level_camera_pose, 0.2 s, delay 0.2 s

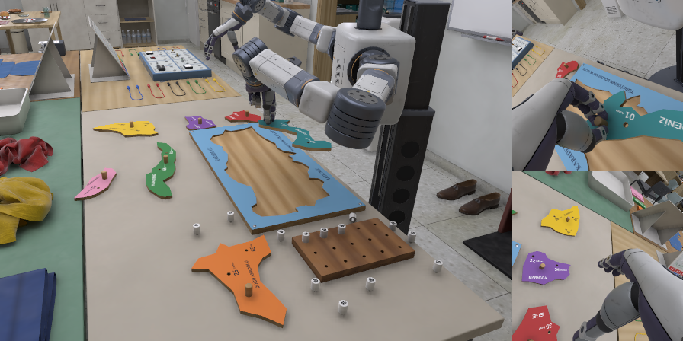R -115 319 1533, 0 100 0, -100 0 -2, 96, tips 15 -12 123, 21 106 124, 4 106 125, -13 107 122, -28 104 102. L 40 399 1102, 10 100 0, -13 2 -99, 5, tips 15 -36 124, 24 -57 125, 5 -56 125, -10 -43 56, -22 -42 51. Base. Camera 549, 1 46 89, 100 -1 0
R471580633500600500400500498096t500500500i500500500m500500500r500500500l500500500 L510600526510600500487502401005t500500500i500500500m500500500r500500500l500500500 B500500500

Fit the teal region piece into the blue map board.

L514609537511599498463503407000t500486495i498507497m500506497
